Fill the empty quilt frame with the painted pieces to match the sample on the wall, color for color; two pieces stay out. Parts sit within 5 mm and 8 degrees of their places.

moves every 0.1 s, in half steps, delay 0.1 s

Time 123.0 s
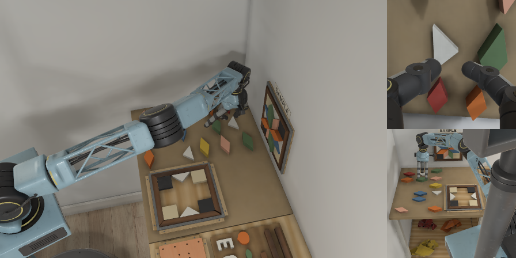C550 R527828551495599513404499472025t500475676i530624657m500523678r470623658e463730452

hold
R499500502
hold
hold
R501506498
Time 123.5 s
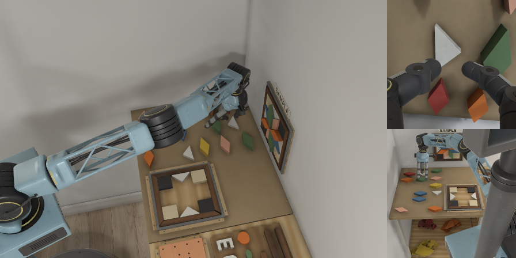C550 R527829551496599514404500472025t500475676i530624657m500523678r470623658e463731452

R500516500
R498524499
R498526499
R500524500
R500522500
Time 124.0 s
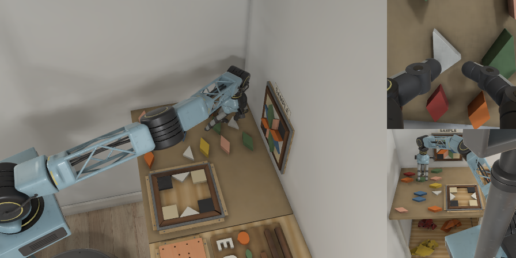C550 R527834551496599514404500472025t500475676i530624657m500523678r470623658e463733452

R500516500
R500508500
hold
hold
Rt500504500m500496500
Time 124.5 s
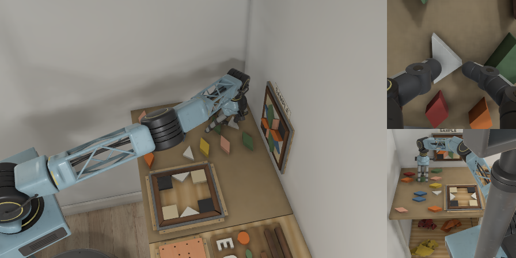C550 R527836551496599514404500472025t500475676i530624657m500523678r470623658e463736453

R500502500t500505500m500494500
Rt500505500
Rt500505500m500494500
Rt500500499m500494500
Rt500500499m500494499
Rt500503499m500497499
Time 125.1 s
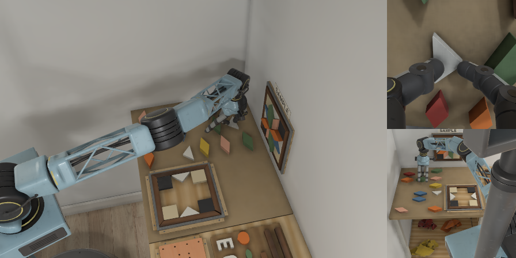C550 R527836551496599514404500472016t500478676i530624657m500516679r470623658e463736453

Rt500506499i500498502m500495498r500499501
Ri500496504r500497503
Ri500495504r500496504
Ri500493506r500496503
Ri500493505r500497503
Ri500494505r500499501
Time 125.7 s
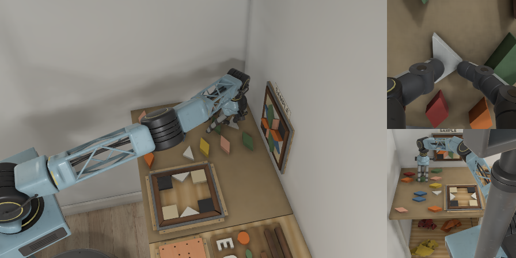C550 R527836551496599514404500472015t500479677i530618662m500517679r470617664e463736453

R498496499i500494504
R498484499
R498468499500504500500
R495454494500508500500e506470485
R487460483499516502500
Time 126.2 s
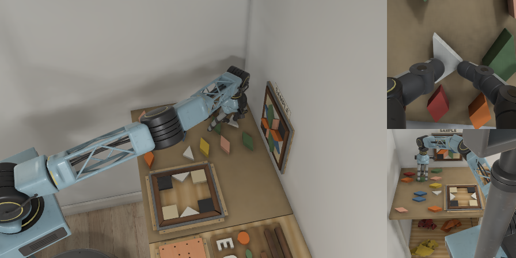C550 R527832551497599514403501474015t500479676i530611667m500517679r470617664e463733452

R479474467499532502500
R467490454500546500500
R457496441500556500500
R451498432500562500500
R450498429500566503500e490414446
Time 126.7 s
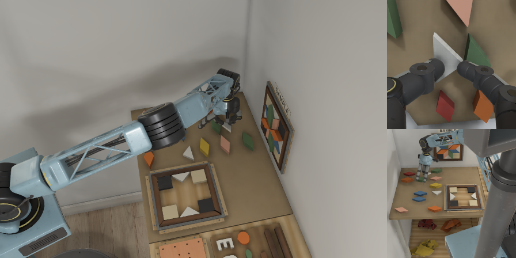C550 R519827540502599514401501512015t500479676i530611667m500517679r470617664e465716439

R449498428500566503500e485418457
R449500428499566502500e477418471
R446500431499564502500
R448498432499566502500
R449498431499566502500
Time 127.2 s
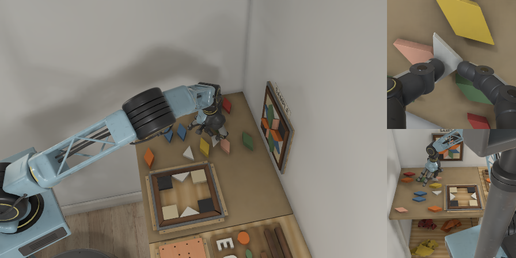C550 R505827522510599511425500566015t500479676i530611667m500517679r470617664e459693429

R449498431499566502500
R446500431499566502500
R449500431499566502500
R448498432499566502500
R449498431497566500500e454450519
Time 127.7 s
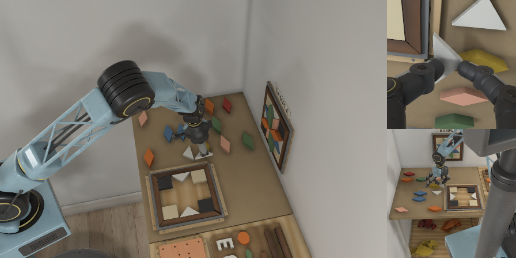C550 R492827503514599504478499597015t500479676i530611667m500517679r470617664e447673432

R449498431497566500500e456456520
R449500431499566502500
R448498432499566502500
R449500431499564502500
R451500432497564500500
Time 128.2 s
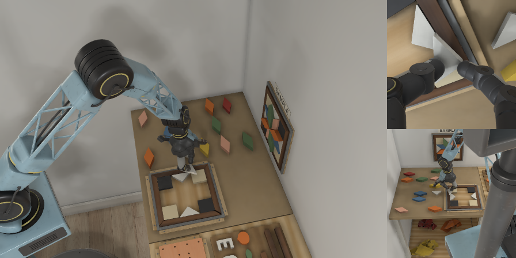C550 R478827484513599496538499593015t500479676i530611667m500517679r470617664e434661438

R451500432497566500500
R448498432499566502500
R448500432499566502500
R452500433499564502500
R456500438499562502500
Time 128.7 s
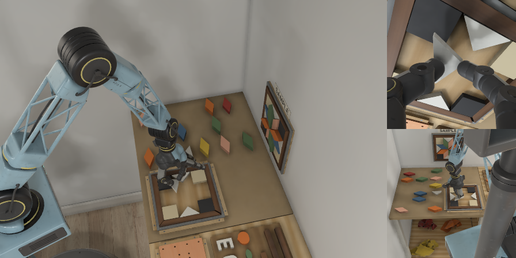C550 R465827466507599489584500554015t500479676i530611667m500517679r470617664e425653441

R462500447497552500500
R473504463497538500500
R483510480500524500500e504504498
R493518490
R498518496499502502500
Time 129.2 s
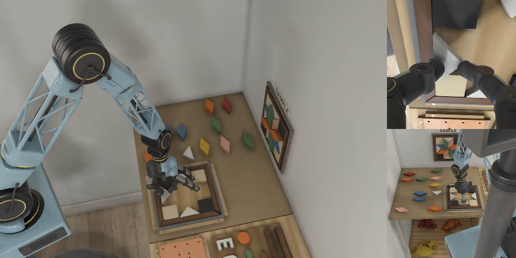C550 R457829455503599487598500519015t500479676i530611667m500517679r470617664e422651441

hold
hold
R500500497
hold
R500502500
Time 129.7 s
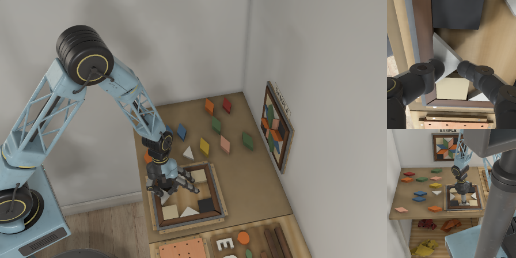C550 R457831455502599486598500519015t500479676i530611667m500517679r470617664e423653442

R500502500500498500500
R498504499
hold
R500502500
R500504500
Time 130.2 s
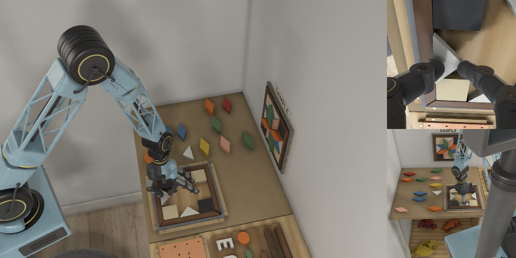C550 R457831455502599486598500520015t500479676i530611667m500517679r470617664e424653443

R500506500
R500508500
R500508500
R498506499
R498506499
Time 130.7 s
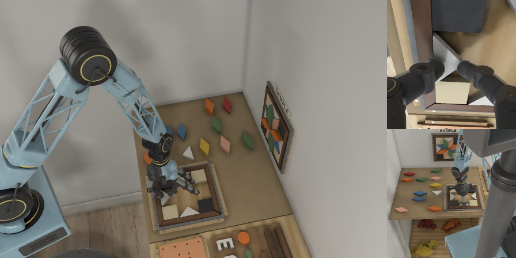C550 R457833455502599486598500520015t500479676i530611667m500517679r470617664e425654444

R497506498
hold
hold
hold
Rt500502499i500503498m500496498r500501499
Rt500499499i500509494m500501498r500505496
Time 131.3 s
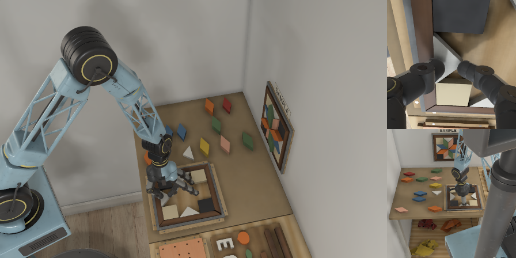C550 R457834455502599486598500520015t500479676i530611667m500518679r470617664e425655445

Rt500496499i500513491m500504499
Ri500510492m500505500r500508493
Rt500497500r500505496
Rm500502500r500504497
hold
